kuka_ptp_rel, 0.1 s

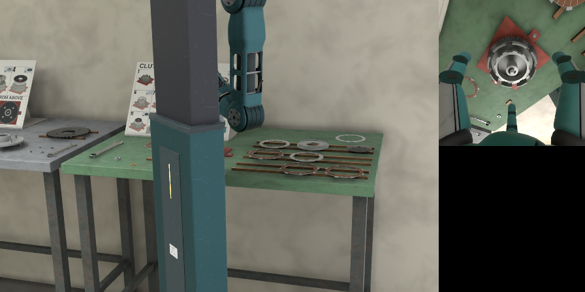R joints -98 -6 137 -30 -101 -144, 95 269 951, 0 0 -100, -66 -75 0, 148, tips 0 -85 153, 73 42 152, -73 42 153. Torso joints 743. Base. Camera -885 -1396 1404, 51 82 -26, 84 -54 -3

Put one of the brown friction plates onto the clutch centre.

PTP_REL {A1 -0.45, A2 2.20, A3 -2.39, A4 0.04, A5 0.17, A6 0.06}
GRIP(131.9)
SET_thumb({thumb_x 0.0, thumb_y 1.8, thumb_z -0.1})
SET_index({index_x -4.9, index_y -3.0, index_z 0.0})
SET_middle({middle_x 5.0, middle_y -2.0, middle_z 0.0})
